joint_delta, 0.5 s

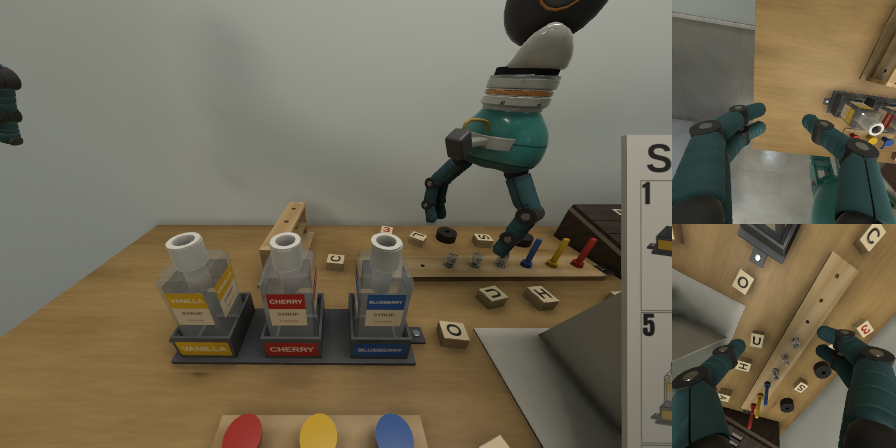R joints 99 61 -96 104 94 -66 30, 472 -181 129, 4 3 -100, 85 53 5, 79, tips 0 -52 146, 12 44 147, -12 44 147. L joints 98 90 -82 104 -76 86 -50, 440 367 260, 0 0 -100, 8 -100 0, 40, tips 0 29 145, 12 -28 147, -12 -28 146. Torso joints 472. Base. Head 0 30. Camera 198 0 288, 87 0 -50, 0 -100 0

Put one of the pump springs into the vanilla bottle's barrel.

R424516492377492555401464t500517500i500478500m500478500 L501501500500500501500501t500500500i500500500m500499500 E499500
